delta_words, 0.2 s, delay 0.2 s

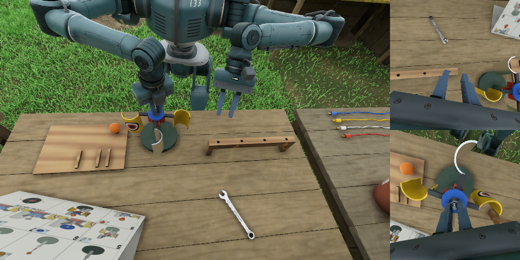R -83 482 383, 0 100 1, 84 0 54, 12. L 133 427 346, -9 87 -49, -98 0 18, 26. Base. Camera 1462, 8 84 54, 100 -10 0

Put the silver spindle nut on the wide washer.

R left 4 near 1 cw 41 close 12 L right 0
